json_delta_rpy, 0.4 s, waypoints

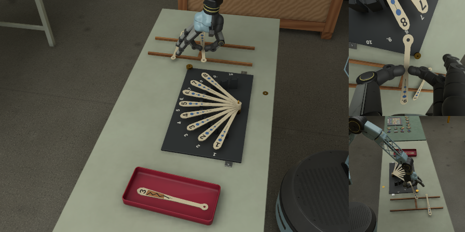R 667 -328 93, 15 -1 -99, 98 -9 15, 5, tips 0 -16 158, 30 98 175, 0 12 160, -30 98 175. Camera 855 937 1008, -3 -70 -71, -100 8 -4

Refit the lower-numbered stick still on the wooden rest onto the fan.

{"arm": {"position": {"x": -51.1, "y": 140.2, "z": 3.3}, "rotation": {"roll": -0.1, "pitch": -0.2, "yaw": 9.9}, "grip": 0.00, "thumb": {"thumb_x": 0.0, "thumb_y": 3.9, "thumb_z": -1.9}, "index": {"index_x": 0.0, "index_y": -0.4, "index_z": 0.2}, "middle": {"middle_x": 0.0, "middle_y": -6.6, "middle_z": -3.9}, "ring": {"ring_x": 0.0, "ring_y": -0.4, "ring_z": 0.2}}}
